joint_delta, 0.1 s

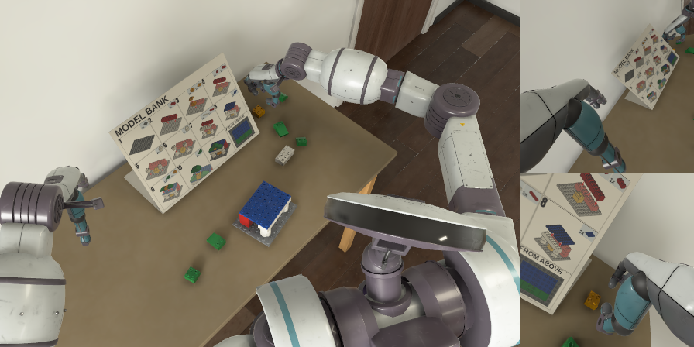R joints 122 26 -90 76 74 -53 23, 938 9 62, -1 1 -100, 85 53 -1, 21, tips 24 30 133, 25 87 135, 8 55 93. L joints 111 108 -48 122 97 -75 18, 498 552 332, 0 1 -100, -100 0 0, 119, tips 22 14 152, 30 -130 154, 6 -130 154. Torso joints 288. Base. Camera -93 307 1240, 53 -15 -84, -28 -96 0

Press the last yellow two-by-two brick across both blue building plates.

R496497496502481505517499t500500500i500500499m500500501 L500501499500501501500500 B500500500
